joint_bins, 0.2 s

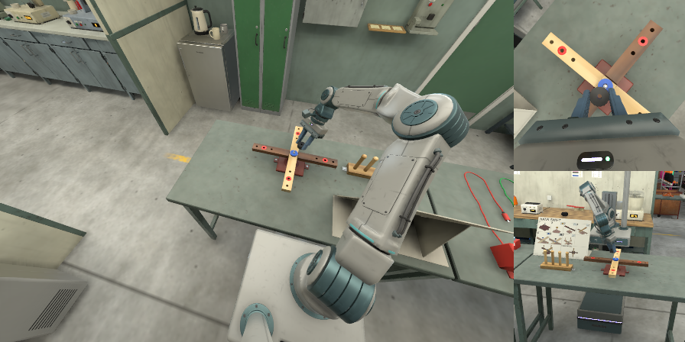R joints 23 52 47 83 -14 71 -113, 583 118 153, -30 30 -91, 72 69 -1, 34. Torso joints 587. Base. Camera -6 170 728, 55 15 -82, 27 -96 0

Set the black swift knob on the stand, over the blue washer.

120 133 128 126 122 129 121 0 128 128 128 128
